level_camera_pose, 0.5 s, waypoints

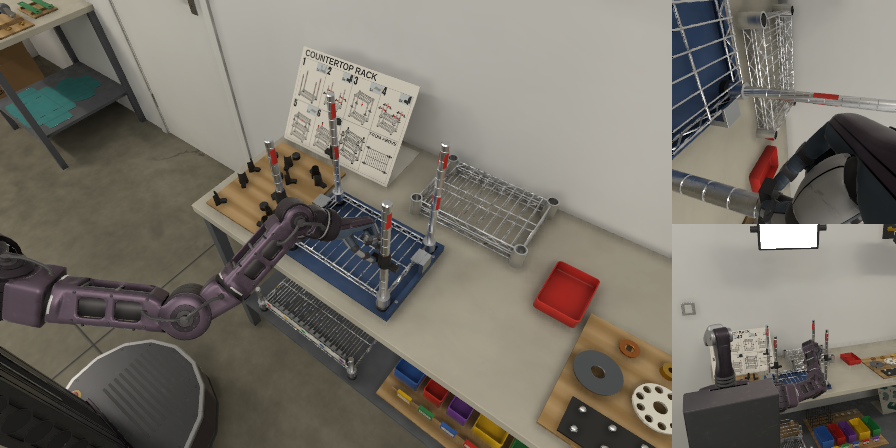R 38 739 535, 56 69 -46, 63 0 77, 4, tips 13 27 104, 13 50 105, 5 38 54, -9 35 49, -19 35 44. Base. Camera 934, -5 76 64, 100 6 0
R509685384556569454563500577004t500500500i500500500m500500500r500500500l500500500 B500500500

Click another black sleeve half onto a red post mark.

R504677393558570458561497579009t500496500i500505500m500500501r500500501 B500500501
